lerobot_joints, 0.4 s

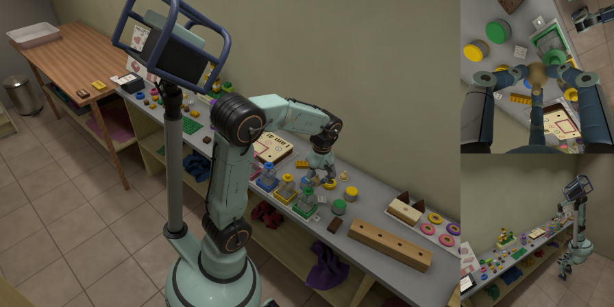R joints 8 -6 119 2 56 -129, 345 -45 167, 4 0 -100, -50 86 -2, 29, tips 0 -23 147, 19 11 146, -20 11 147. Torso joints 215. Base. Camera -363 -451 1001, 46 58 -67, 76 -65 -5
{"j1.pos": 7.9, "j2.pos": -6.5, "j3.pos": 118.6, "j4.pos": 2.1, "j5.pos": 55.5, "j6.pos": -129.1, "grip.pos": 20, "thumb_x.pos": 0.0, "thumb_y.pos": -22.6, "thumb_z.pos": 146.6, "index_x.pos": 19.2, "index_y.pos": 11.1, "index_z.pos": 146.5, "middle_x.pos": -19.7, "middle_y.pos": 11.2, "middle_z.pos": 146.6, "t1.pos": 214.8, "forward.pos": 0.0, "left.pos": 0.0, "turn_left.pos": 0.0}

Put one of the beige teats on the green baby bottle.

{"j1.pos": 7.1, "j2.pos": -9.8, "j3.pos": 123.6, "j4.pos": 2.1, "j5.pos": 54.4, "j6.pos": -128.4, "grip.pos": 20, "thumb_x.pos": 0.0, "thumb_y.pos": -22.8, "thumb_z.pos": 146.3, "index_x.pos": 18.1, "index_y.pos": 10.3, "index_z.pos": 146.5, "middle_x.pos": -19.0, "middle_y.pos": 11.0, "middle_z.pos": 146.3, "t1.pos": 214.8, "forward.pos": 0.1, "left.pos": 0.1, "turn_left.pos": 0.0}
